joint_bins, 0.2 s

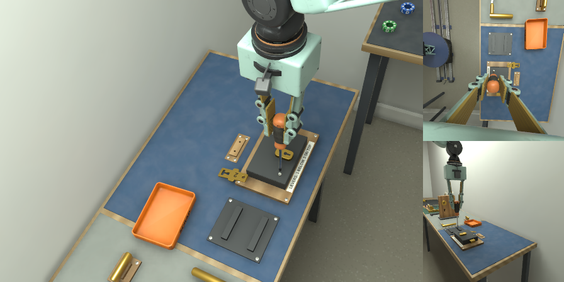R joints 11 40 81 1 59 85, 891 -159 240, -1 2 -100, 99 -11 -1, 32. Torso joints 146. Camera 683 345 990, 35 -46 -82, -88 -45 -13

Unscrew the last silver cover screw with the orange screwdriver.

128 129 130 128 125 133 2 128
